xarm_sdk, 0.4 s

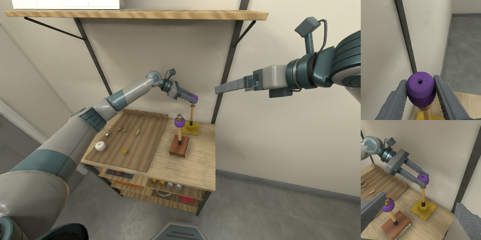R 538 -139 1302, 67 45 -59, 47 -87 -14, 128. L 755 -7 1108, 21 -83 -52, -97 -25 0, 48. Base. Camera 139 8 1512, 72 8 -69, 11 -99 0
right.set_servo_cartesian([537.9, -138.7, 1301.9, -166.3, -52.5, 17.1])
right.set_gripper_position(850)
left.set_servo_cartesian([754.7, -7.3, 1108.3, 179.5, -58.4, -75.3])
left.set_gripper_position(321)
base.move(0.0, 0.0, 0.0)

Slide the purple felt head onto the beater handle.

right.set_servo_cartesian([538.0, -138.6, 1301.8, -166.4, -52.6, 17.2])
left.set_servo_cartesian([753.9, -6.7, 1077.7, 179.6, -58.4, -75.3])
left.set_gripper_position(301)
base.move(0.0, -0.1, 0.0)
